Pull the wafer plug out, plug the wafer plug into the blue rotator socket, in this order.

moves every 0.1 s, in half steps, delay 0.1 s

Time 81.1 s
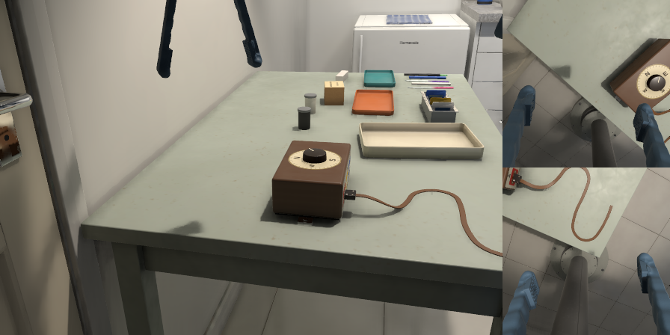C524 R592524396500600500594500535124e675457388 L486537426500600500594500535124e457491350

hold
L509504500502496501500
L525510499502490501500
L552520500503482504500
L581528499505472507500
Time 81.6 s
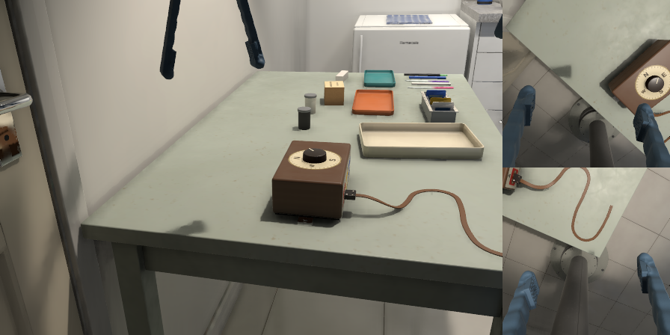C524 R592524396500600500594500535124e675457388 L488538426500600501593500537124e457491350

L605536498507464508500
L621542497509458509500
L625544497509454509500
L627546498509454509500
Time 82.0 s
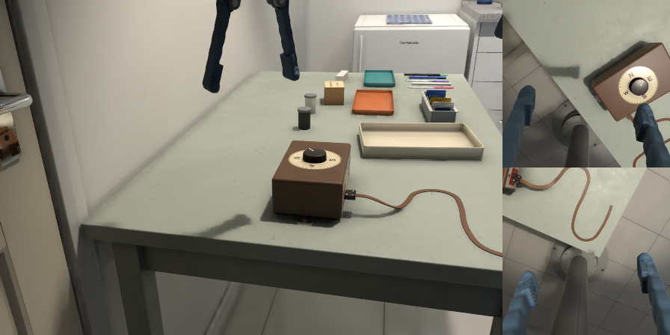C524 R592524396500600500594500535124e675457388 L504544425494600504584503555124e460492354

L620548499509452509500
L610550496510452507500e556510561
L602552499510454507500
L597558496510456507500
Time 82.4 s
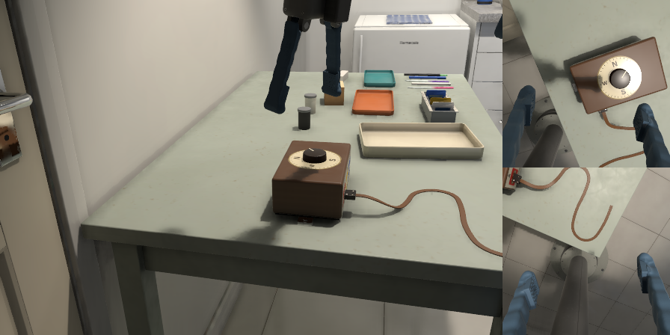C524 R592524396500600500594500535124e675457388 L522551425487599506566504575124e468492364

L598570499509456509500
L598582497509458509500
L591586498509460509500
L581584497508466506500e578482554
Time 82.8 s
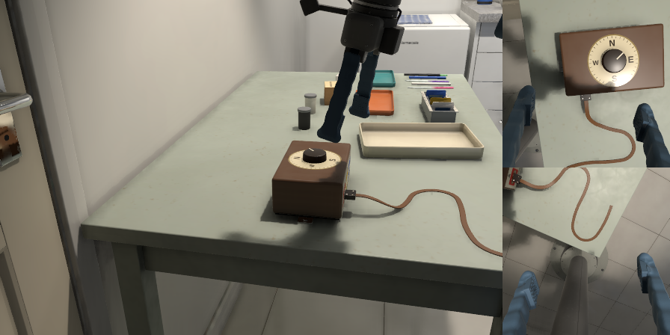C524 R592524396500600500594500535124e675457388 L538562425480598507546503589124e479495374

L567578496506470505500e585418553
L550562499507474504500e588380548
L533548501505478503500e587380536
L514530503e561416521
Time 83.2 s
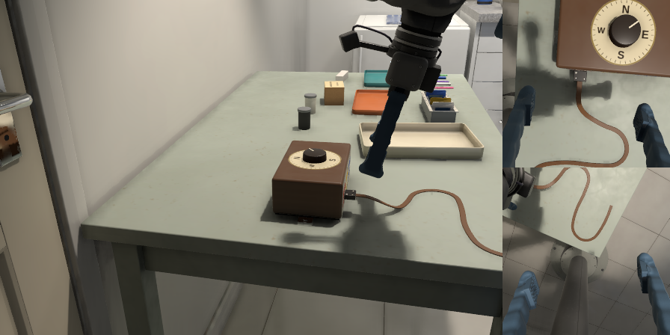C524 R592524396500600500594500535124e675457388 L549575424476597507530501595124e493487383

hold
hold
hold
L501500498500500500500
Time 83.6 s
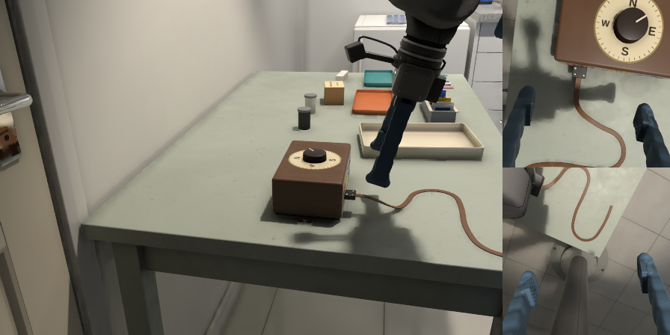C524 R592524396500600500594500535124e675457388 L550578425475597506526500597124e501476385

hold
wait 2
L490512497500500500468
L478526495500498500460
L466542491500496500460
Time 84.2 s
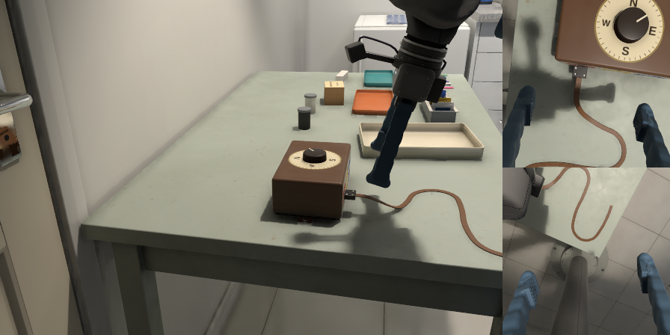C524 R592524396500600500594500535124e675457388 L550578424475597507526500597124e501476385

L459550492500496500460
L463550492500498500460
L471546494500500500460
L480538499500500500460
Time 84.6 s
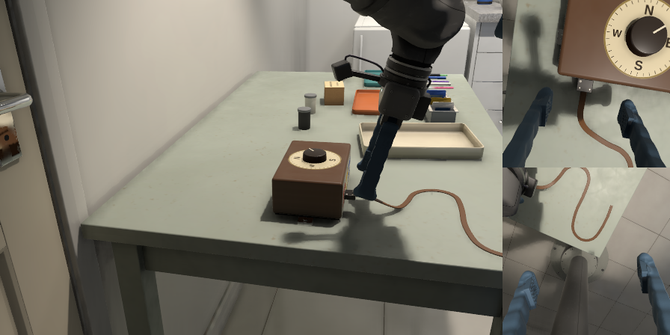C524 R592524396500600500594500535124e675457388 L544585423475597506524500597084e497481384

L487532500500500500460
L491522500
L496512500
hold
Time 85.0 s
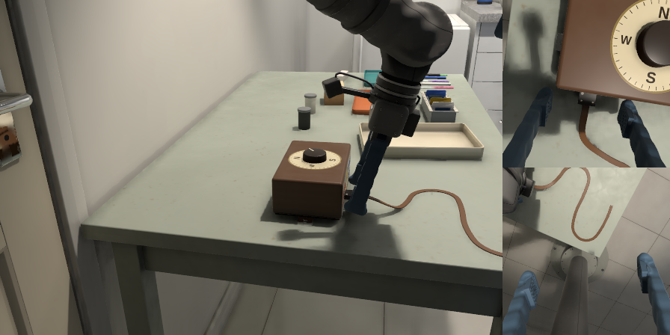C524 R592524396500600500594500535124e675457388 L542590423475597506524501597084e496484384

L500502500500500500460
L500500500500500500460
L500500500500500500460
L500500500500500500460
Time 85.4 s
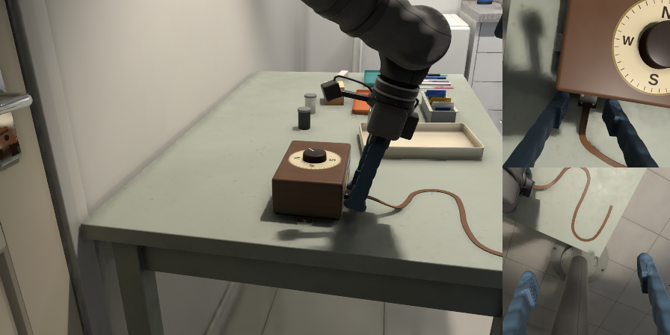C524 R592524396500600500594500535124e675457388 L541591423475597506524500597044e496485384

hold
L500500500500500500467
hold
hold
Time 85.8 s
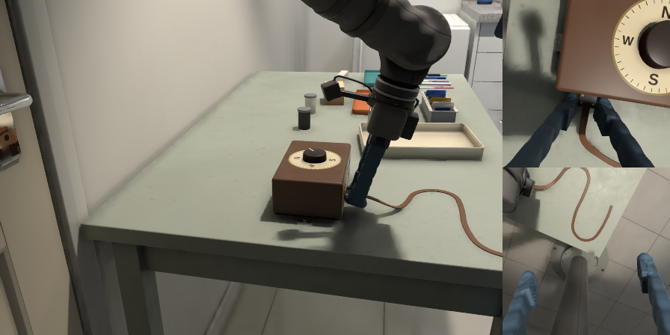C524 R592524396500600500594500535124e675457388 L541591423475597506524500597020e496485384

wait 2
L505500498
L510498498
L520500497e517492506
L530500495e528486512
L543500504501500498500e539488516
L551500524
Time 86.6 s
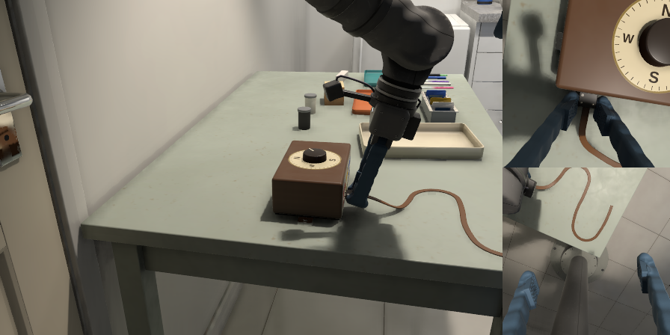C524 R592524396500600500594500535124e675457388 L542591423474596506524501597020e498484385

L544500563
L538498596
L534498612
L527500609500498500500
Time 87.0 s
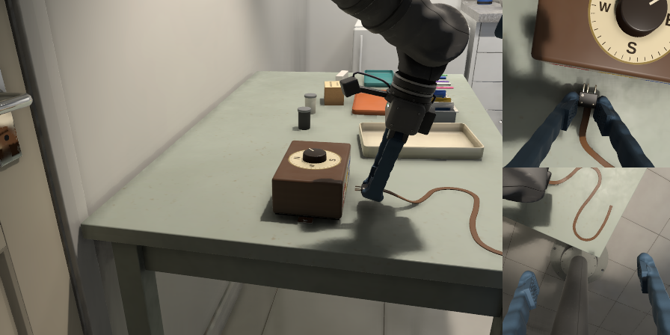C524 R592524396500600500594500535124e675457388 L550591430475597506524501597020e506485388

L519500589
L509500565
L495500545
L487500529
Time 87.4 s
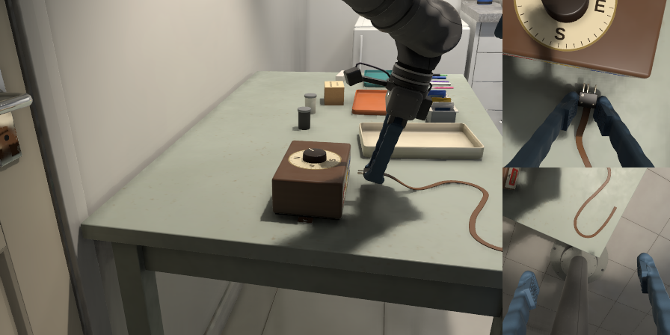C524 R592524396500600500594500535124e675457388 L554591445475597505523501597020e516490391

L486500518
L491500509
hold
hold
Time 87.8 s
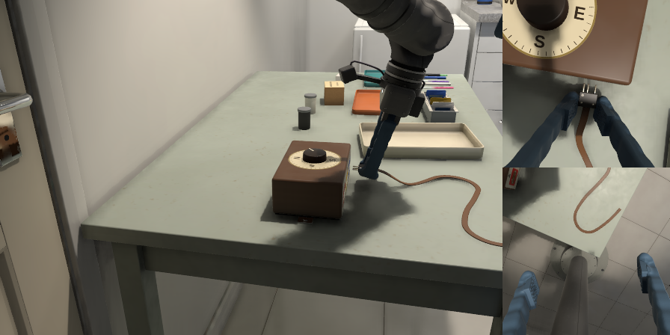C524 R592524396500600500594500535124e675457388 L552591449475597505523501597020e517491391

hold
hold
L497500501500502500500
L495500502
L490500502
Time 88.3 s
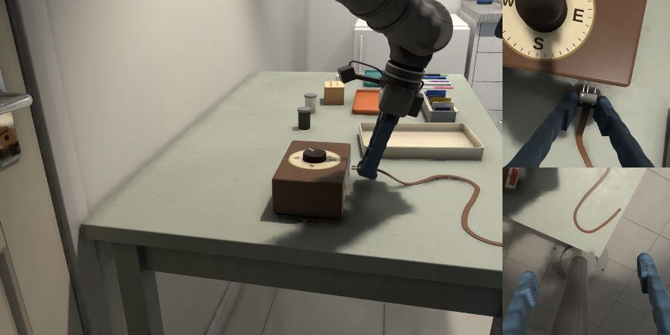C524 R592524396500600500594500535124e675457388 L552591449475597506524500597020e517491391

L487498504
L482498504
L479498505
L474498507500500500500
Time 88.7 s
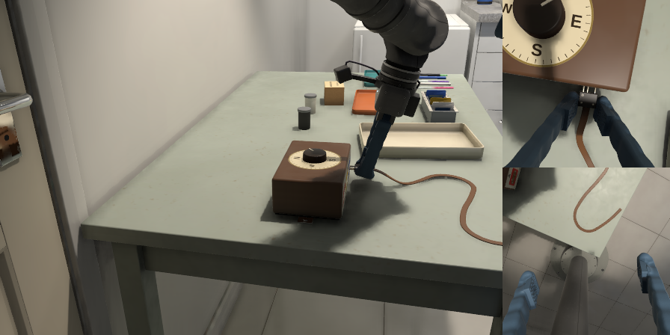C524 R592524396500600500594500534124e675457388 L550591450475597506524501597020e516491391

L474498507
L474500507
L477500506
hold
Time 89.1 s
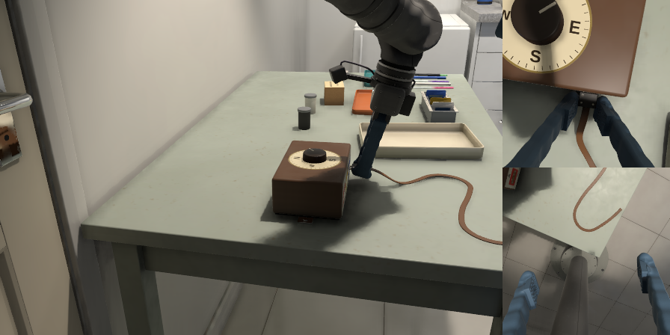C524 R592524396500600500594500535124e675457388 L549591450477597505525501597020e514492390

hold
hold
L493500501
L500500500
L503500499
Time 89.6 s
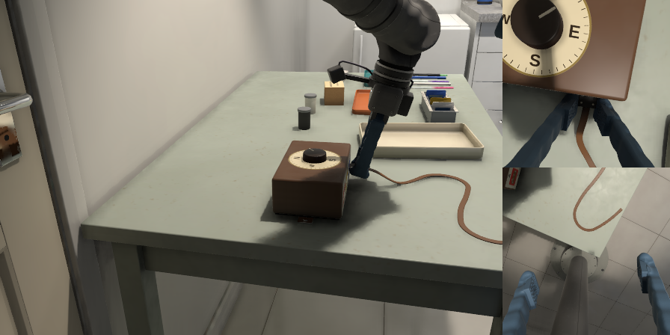C524 R592524396500600500594500535124e675457388 L548591450476597505524501597020e514492390

hold
L501500498
hold
R500500500
hold
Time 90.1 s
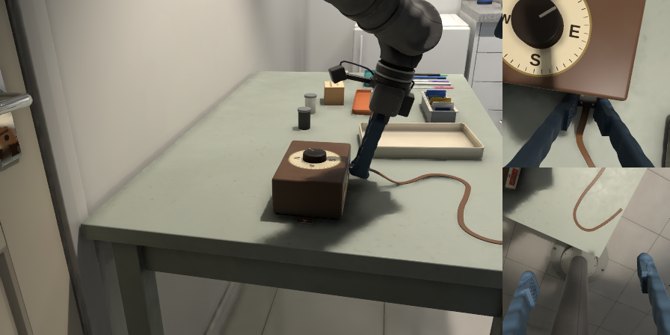C524 R592524396500600500594500534124e675457388 L548591450475597506524500597020e514492390

L501500498500500500522
hold
hold
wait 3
L503490499
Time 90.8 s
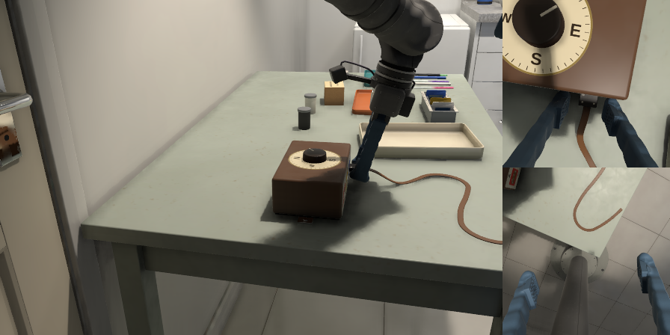C524 R592524396500600500594500534124e675457388 L548591450475597506524500597042e514492390

L507476499
L514458498500500500522
L522442496
L531428491500500500540
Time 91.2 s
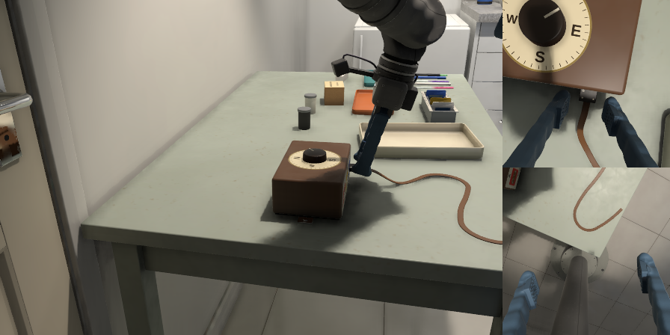C524 R592524396500600500594500535124e675457388 L550587450475597506524500597042e514490390

L541416490500500500540
L542416488500500500540
L537428490500500500540
L527452491498500499540
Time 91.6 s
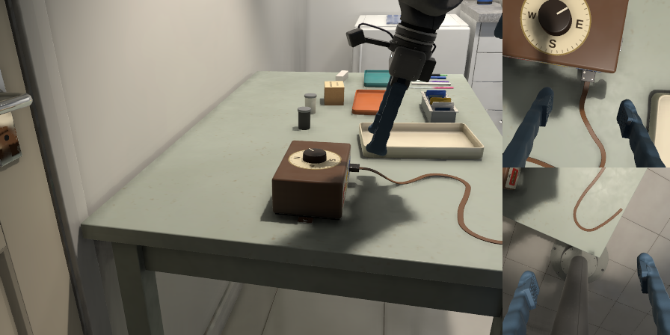C524 R592524396500600500594500535124e675457388 L556574448475597506524500597082e515482390

L515474497498500499540
L507488499497500501540
L502496501499500502530
hold
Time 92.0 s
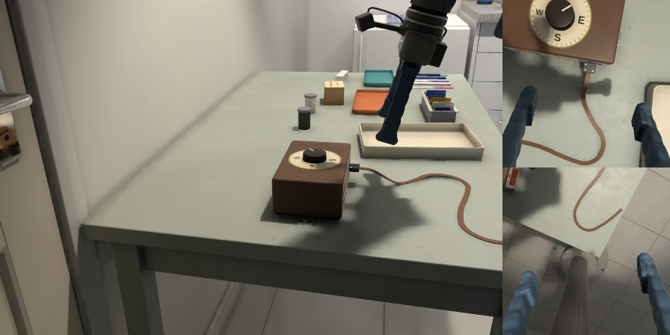C524 R592524396500600500594500535124e675457388 L558570448476597506525501597122e517478390

hold
hold
hold
hold
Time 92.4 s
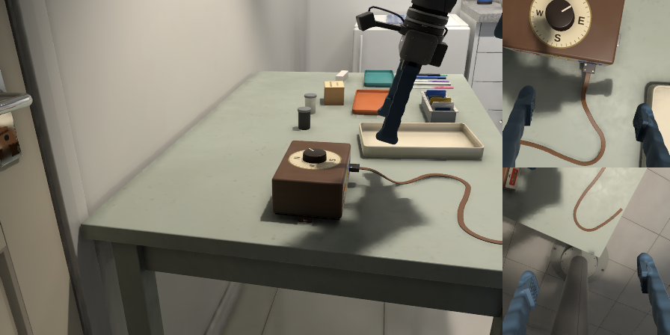C524 R592524396500600500594500535124e675457388 L558570448475597506525501597124e517478390

hold
hold
hold
hold
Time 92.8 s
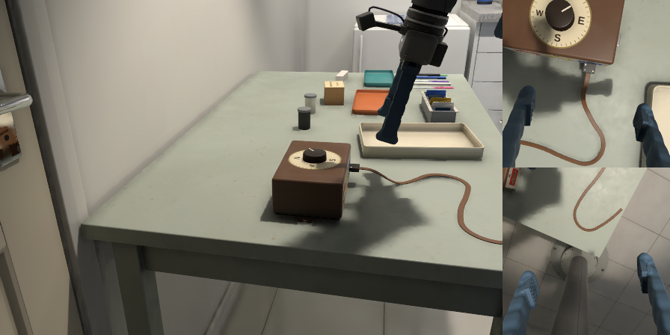C524 R592524396500600500594500535124e675457388 L558570448475597506525501597124e517478390

done
